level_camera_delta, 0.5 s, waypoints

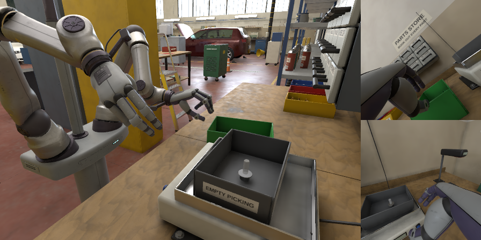R -69 173 421, 56 82 13, 23 0 -97, 69, tips 16 9 136, 26 94 138, 6 94 138, -11 31 88. L 92 287 739, 72 64 -27, -60 77 23, 29, tips 17 -29 136, 25 -75 138, 6 -74 138, -11 -30 88. Camera 391, -1 39 92, 100 2 0

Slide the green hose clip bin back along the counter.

R500499500500500500501t500499500i500501500m500500500r500500500 L509511498500500500499t500501501i500500501m500500500
